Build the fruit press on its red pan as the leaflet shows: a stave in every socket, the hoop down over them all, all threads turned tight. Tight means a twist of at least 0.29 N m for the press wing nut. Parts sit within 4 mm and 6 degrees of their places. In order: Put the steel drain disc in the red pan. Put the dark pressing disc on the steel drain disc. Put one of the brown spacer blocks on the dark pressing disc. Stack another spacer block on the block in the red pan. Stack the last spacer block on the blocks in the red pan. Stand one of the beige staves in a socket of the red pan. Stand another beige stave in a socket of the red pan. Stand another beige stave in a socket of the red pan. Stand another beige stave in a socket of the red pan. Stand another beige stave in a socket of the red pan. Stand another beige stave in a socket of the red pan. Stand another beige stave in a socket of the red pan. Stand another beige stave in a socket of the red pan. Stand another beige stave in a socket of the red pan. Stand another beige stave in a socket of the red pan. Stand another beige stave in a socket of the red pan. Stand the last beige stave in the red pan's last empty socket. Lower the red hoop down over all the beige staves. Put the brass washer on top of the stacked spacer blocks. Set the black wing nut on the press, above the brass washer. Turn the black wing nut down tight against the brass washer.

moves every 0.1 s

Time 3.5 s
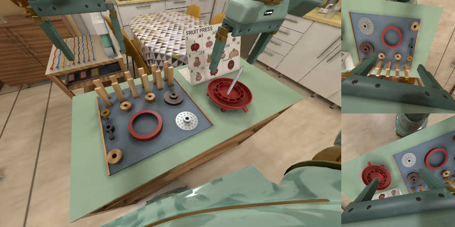C554 R542544321501600501405501469110e608513303 L456536321500600500405499470110e409495268 E482554

R500499499 L500499499
R500496499 L500496499e502493497
R500489498e501486495 L501488498e505480492
R501481498501500500500e501476492 L501480497501500500500e508470489
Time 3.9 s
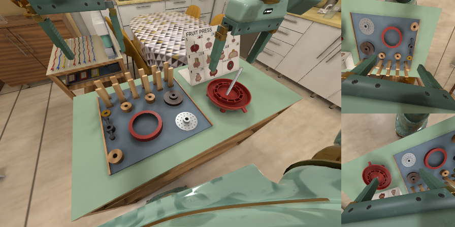C554 R542543322501600501405501469110e608514303 L456535321499600499404499470110e410494267 E482554

R501476498e501473492 L501475498e509470490
R500478499e500475494 L500478499e507476494
R499484501e500478495 L499485501e504483497
R499492502499500500500e500487497 L499493502e502492500
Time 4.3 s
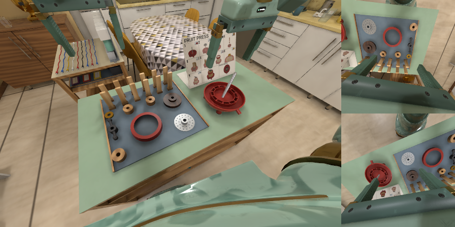C554 R541544326501600501405501469110e606511304 L455536325499600500404499470110e411492268 E482554

L500499501
R500500500
hold
L500498499500500500500
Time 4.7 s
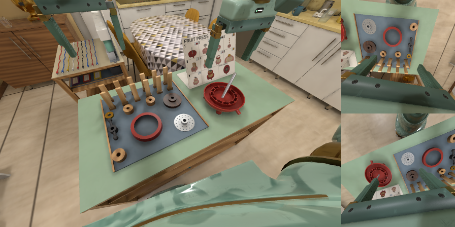C554 R541544326501600500405501469110e606510304 L455536325500600500404500470110e412492268 E482554

hold
B499499496
B498497487
B496494475
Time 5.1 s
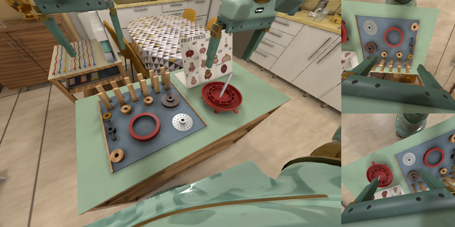C554 R541544326501600500405501469110e605510305 L455536325500600500404500470110e411492267 E482554

B493491464
L502499499 B491489454
B489487444
B488485436
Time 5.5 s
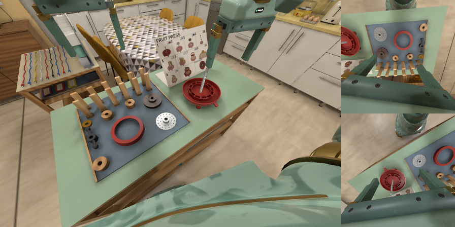C554 R541544326501600500405501469110e603510306 L455536325500600500404500470110e409492266 E482554

B487484431
B485483426
B485482423
B485482423
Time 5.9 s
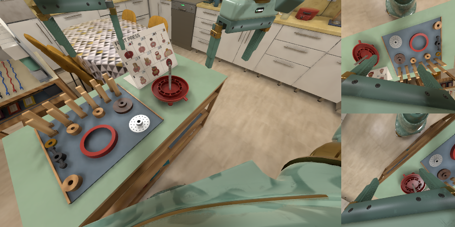C554 R541544326501600500405501469110e602510307 L455536325499600500404499470110e409492266 E482554

B485483425
B486484429
B487485435
B489486442
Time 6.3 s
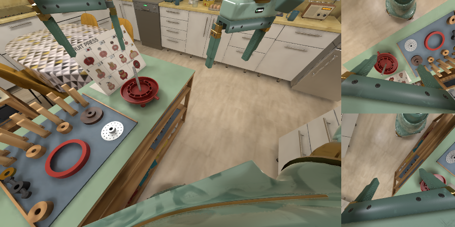C554 R541544326501600500405501469110e603510306 L455536325499600500404499470110e409492266 E482554

B491488450
B492490460
B494493471
B497496483
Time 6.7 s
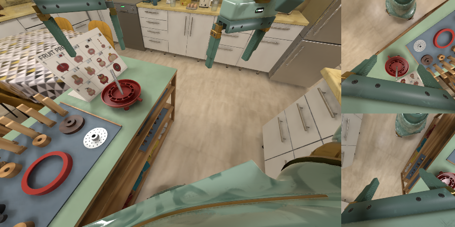C554 R541544326500600501405501469110e605511305 L455536325499600500404499470110e410492268 E482554

B500499493
B504505499
B510511501
B515516501
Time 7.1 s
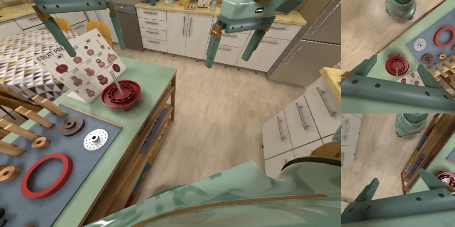C554 R541544326501600501405501469110e607511303 L455536325499600500404499470110e412492268 E482554

B517520500
B516520500
B514516500
B510511500
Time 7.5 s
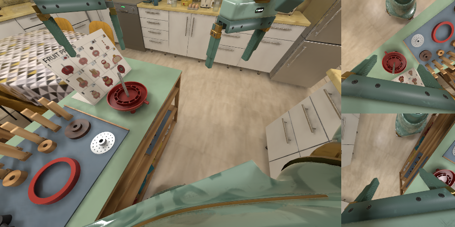C554 R541544326501600501405501469110e607510303 L455536325500600500404500470110e413492268 E482554

hold
hold
hold
hold
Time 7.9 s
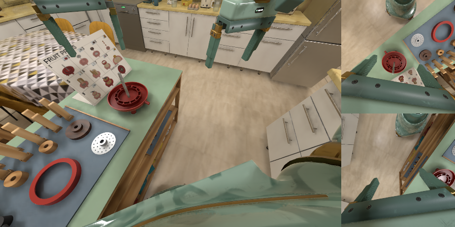C554 R541544326501600501405501469110e606510304 L455536325499600500404499470110e411492268 E482554

hold
E503499
E520496
E548490
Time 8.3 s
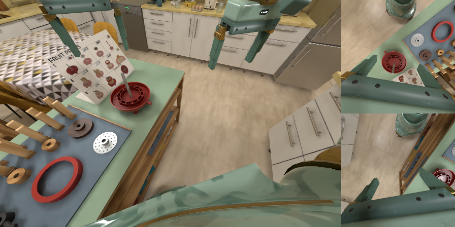C553 R545544324501600500404501474110e609511299 L459536327500600500403499475110e413492272 E484554

E582483
E612477
E634473
E645470
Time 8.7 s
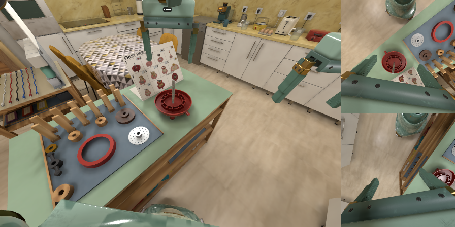C548 R583546291501600500402501522110e628513238 L509538334499600500403499523110e442494306 E512548

E645470
E632473
E609478
E576484
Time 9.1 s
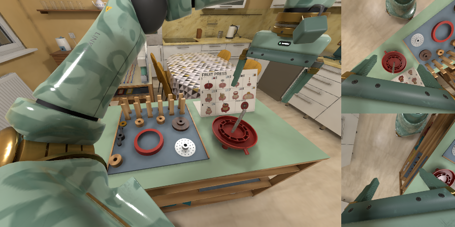C541 R603549236501600500428501570110e614515168 L562541312500600500429499571110e492497323 E544541

hold
hold
hold
hold
hold
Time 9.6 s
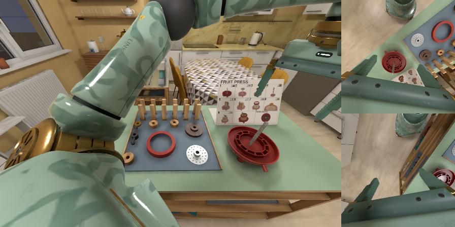C540 R604549226501600499436501577110e607516156 L570541305500600500437500577110e501497323 E550540

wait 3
L500500500
L502500502501501498500
L505501504502503496500
L508501505502505495500e499500501
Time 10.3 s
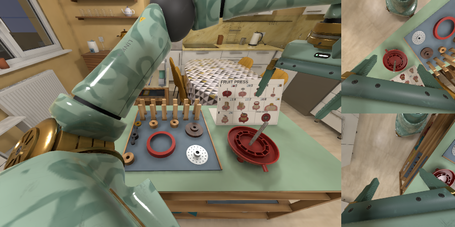C540 R604549226501600499436501577110e608516156 L572542306503600502439501579110e501498324 E550540

L511501507503506494500e499499500
L513501509504507492500e498500502
L515501511505508491500e497502504
L518499513507510489500e497502504
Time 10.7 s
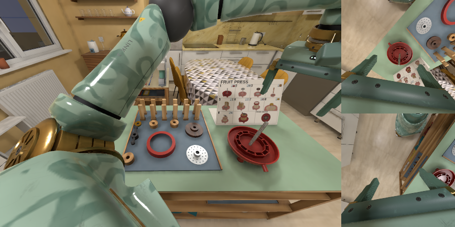C540 R604549226501600499436501577110e608516156 L579542311516598507449502586110e500498325 E550540

L521498515509512488500e498504505
L524496516511514487500e497504505
L526493517513517485500e494501505
L528490518516519484500e493502506
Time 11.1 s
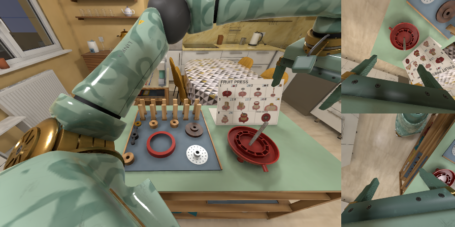C540 R604549226501600499436501577110e607516156 L590541318538591517470495595110e499499326 E550540

L530486519519521483500e495504507
L531482518522523483500e495505507
L531477515525525483500e495505507
L530472512529527483500e494504507
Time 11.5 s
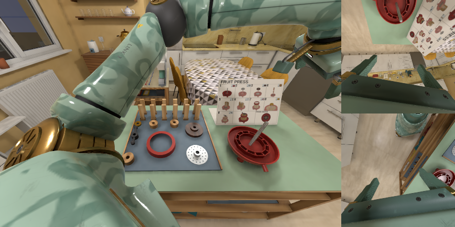C540 R604549226501600499436501577110e607516156 L604532325566570525501465594110e498501329 E550540

L528468507533528483500e493505508
L525466501537529483500e494506508
L522464495540530483500e493506508
L518464487544530483500e492506508
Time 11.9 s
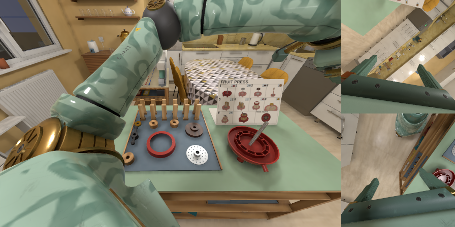C540 R604549225501600499436501577110e607516156 L615518324591537520521418554110e495503332 E550540

L512464479547530483500
L505468472549530483500
L499473466551529483500
L493481462553529482500
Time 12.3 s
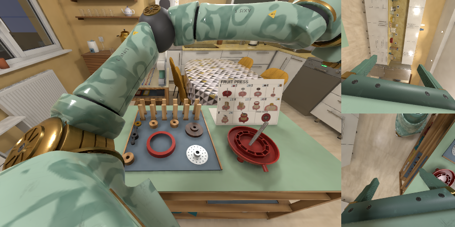C540 R604549226501600499436501577110e607516156 L616505311599506491504403476110e492505335 E550540

L486490459553529481500
L480500461552529481500
L476509467549528482500
L473519475545528484500
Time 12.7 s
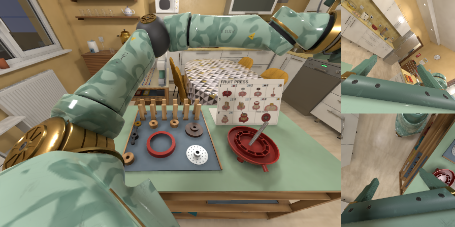C540 R604549226501600499436501577110e607516156 L608507296588501452459450424110e489509339 E550540

L470527483540527487500
L469533492536526489500
L467538499533525492500
L466540506530524495500
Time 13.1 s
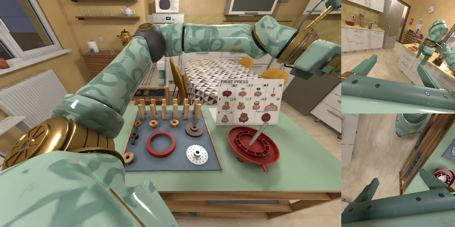C540 R604549226501600499436501577110e607516156 L594522294566521428426499433110e486514342 E550540

L465541511527523497500
L464541516524523499500e495510505
L463540520522522501500e497511505
L462538523519520503500e496510505
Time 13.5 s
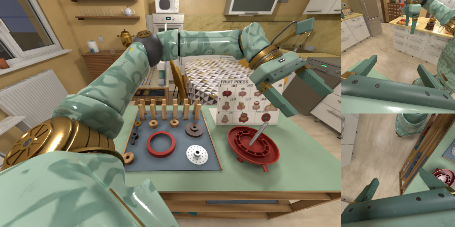C540 R604549226501600499436501577110e607516156 L578540301541547422409520464110e483518344 E550540

L462534523516519504500e495508504
L463530523514518505500e496506503
L465527524512516506500e497503502
L467522523509514507500e496503502
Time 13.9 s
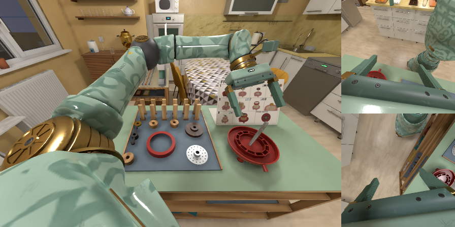C540 R604549226501600500436501577110e607516156 L563552312518564425402518492110e481521346 E550540

L468518520507512507500e497505503
Re500500501 L471515519506510507500e497505502
L474512517504509507500e498503501
L477508514503508507500e499502500
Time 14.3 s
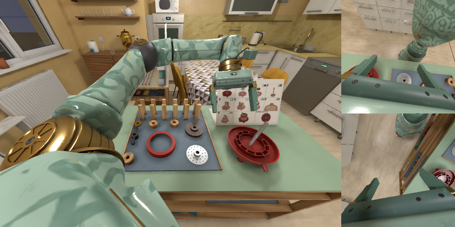C540 R604549226501600499436501577110e608516156 L551559320501570428401509507110e479523347 E550540

L480506512502506506500e499503501
L484505509501505505500e499504501
L487504508501504504500e500503501
L490502506501502503500e499502501
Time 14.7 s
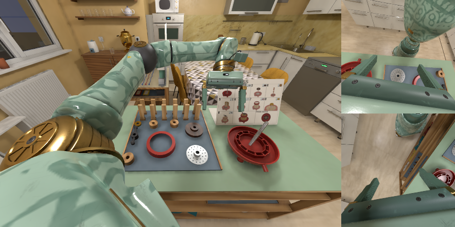C540 R604549225501600499436501577110e607516156 L544561324492571430401502514110e478524347 E550540

L493501503501501502500
L496500501500501501500
hold
hold
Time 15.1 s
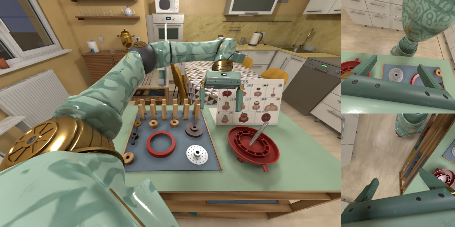C540 R604549226501600499436501577110e607516156 L543561325490571430401501515110e478525347 E550540

hold
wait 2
L499505500501498500500
L498512501502496501500
L497523501502492501500
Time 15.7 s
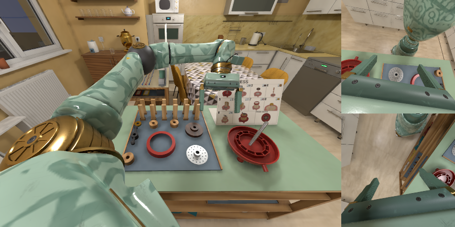C540 R604549226501600499436501577110e607516156 L543564325492572431401500512110e476526348 E550540

L496534501502488500460
L494543502503486500460
L494546503503484500460
L495548502502483500482
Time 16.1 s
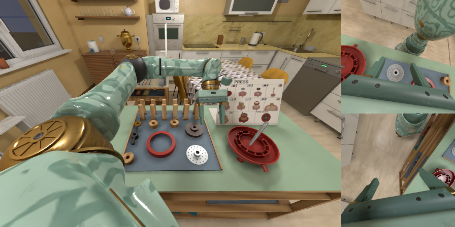C540 R604549226501600499436501577110e608516156 L541582326505574433400499491068e467536351 E550540

L495548502501483499500
L494548502501482499500
L494547503500482499500
L494547503499483499500e481517498
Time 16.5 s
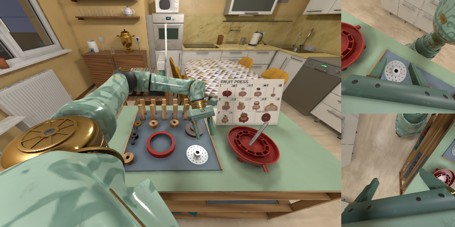C540 R604549226501600500436501577110e608516156 L539603327523575438406500465059e456546351 E550540

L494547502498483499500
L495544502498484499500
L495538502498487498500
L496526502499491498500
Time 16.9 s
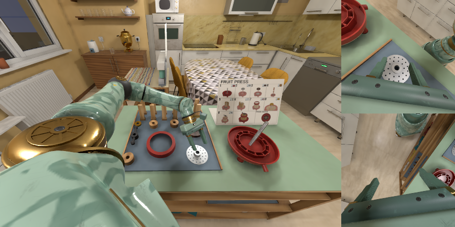C540 R604549225501600499436501577110e607516156 L537622328538572442417500445059e450554350 E550540

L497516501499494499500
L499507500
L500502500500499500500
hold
